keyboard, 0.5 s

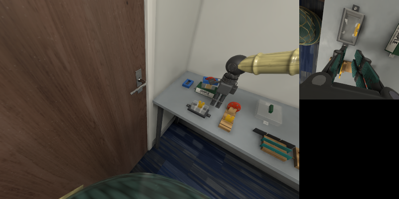R 387 474 487, 0 100 1, 63 -1 77, 26. Camera 583, 0 68 73, 100 0 0

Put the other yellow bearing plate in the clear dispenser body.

> d66 f7 s57
